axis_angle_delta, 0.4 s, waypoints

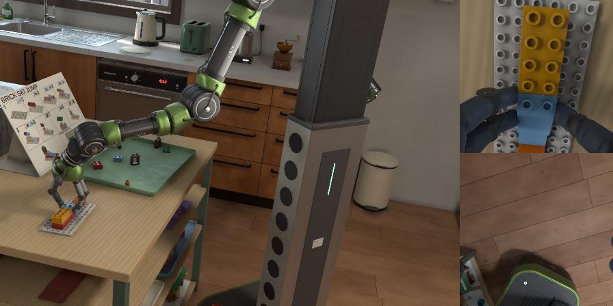R 307 -572 97, 4 -6 -100, -83 -56 0, 126, tips 0 -75 146, 12 74 147, -12 74 147. L 164 728 45, -3 -2 -100, 66 75 -3, 25, tips 0 21 145, 12 -21 146, -12 -21 146. Base. Camera -1173 1130 814, 75 -54 -38, -54 -83 12

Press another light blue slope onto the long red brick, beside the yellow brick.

right position: 0.0 0.1 0.1; rotation: -0.99 -0.16 -0.03 0.1
left position: 0.0 -0.1 -0.1; rotation: -0.95 0.27 0.14 0.4; gripper: 1.1; thumb: 0.0 -2.3 -1.0; index: 0.0 1.8 -0.6; middle: 0.0 1.8 -0.6
base: 0.0 0.0 0.0
